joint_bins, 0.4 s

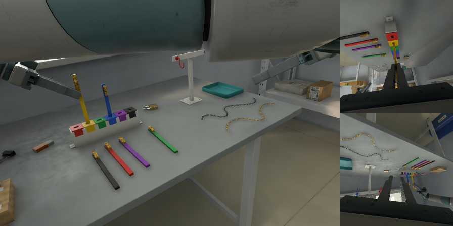R joints 87 20 -100 123 -145 35 -110, 498 191 181, 22 83 -50, -90 37 22, 26. L joints 89 92 -100 55 149 -83 -96, 463 744 173, 50 -61 -62, 77 64 0, 7. Torso joints 627. Camera -113 369 369, 90 13 -42, 10 -99 -9

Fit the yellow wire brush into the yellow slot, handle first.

128 128 128 128 128 128 128 51 124 127 125 127 133 131 123 0 128
